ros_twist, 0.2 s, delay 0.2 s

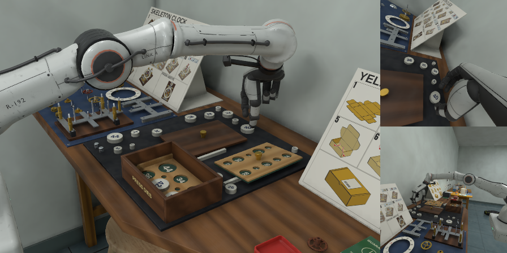R 856 74 58, 0 0 -100, 50 87 0, 45, tips 21 34 176, 34 99 178, 9 100 178, -14 57 94, -30 55 85. Base. Camera 178 -754 555, 44 78 -45, 87 -49 1

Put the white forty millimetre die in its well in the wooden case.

twist: {linear: {x: -0.010, y: 0.008, z: -0.021}, angular: {x: 0.00, y: 0.00, z: 0.00}}
gripper: {position: 0.045}
thumb: {thumb_x: 0.000, thumb_y: 0.000, thumb_z: 0.000}
index: {index_x: 0.000, index_y: 0.000, index_z: 0.000}
middle: {middle_x: 0.000, middle_y: 0.000, middle_z: 0.000}
ring: {ring_x: 0.000, ring_y: 0.000, ring_z: 0.000}
little: {little_x: 0.000, little_y: 0.000, little_z: 0.000}
cmd_vel: {linear: {x: 0.000, y: 0.000}, angular: {z: 0.00}}
